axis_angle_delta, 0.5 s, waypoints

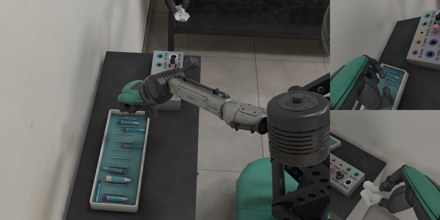R 499 -239 121, -7 36 -93, 97 22 1, 8, tips 11 29 125, 24 53 126, 7 51 128, -10 43 56, -22 42 51. L 542 153 86, -1 0 -100, -80 60 0, 10, tips 17 -27 106, 18 -62 107, 7 -43 74, -10 -40 66, -21 -39 59. Base. Camera 385 898 960, 9 -65 -75, -99 -13 0

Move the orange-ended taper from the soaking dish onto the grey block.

right position: 0.0 0.0 -0.1; rotation: -0.74 0.55 0.38 0.3; gripper: 0.0; thumb: 0.5 1.9 -0.5; index: -0.2 -0.8 -0.3; middle: -0.2 -1.1 -0.6; ring: -0.1 0.0 0.1; little: 0.0 0.0 0.0
left position: 1.2 3.7 -3.8; rotation: 0.00 -0.01 -1.00 35.4; gripper: 0.6; thumb: 0.0 -0.4 0.1; index: -0.1 -0.1 0.0; middle: 0.0 0.0 0.0; ring: 0.0 0.1 0.0; little: 0.0 0.0 0.1
base: 0.1 0.0 0.0
